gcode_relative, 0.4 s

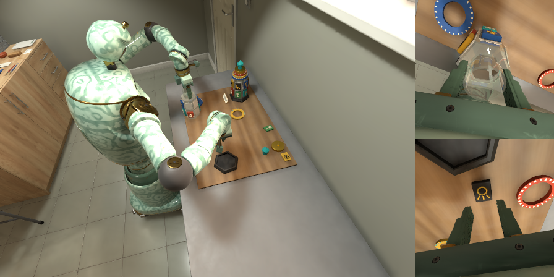R 354 -361 67, 13 30 -95, -92 40 0, 38. L 384 -74 168, 0 0 -100, -19 -98 0, 52. Base. Camera 45 -826 787, 30 55 -78, 80 -59 -11

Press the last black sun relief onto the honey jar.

T1 G91 G1 X0.1 Y0.1 Z-2.5 A-0.4 B0.5 C-3.5 S37.7
T2 G91 G1 X0.0 Y0.0 Z0.0 A0.0 B0.0 C0.0 S41.5
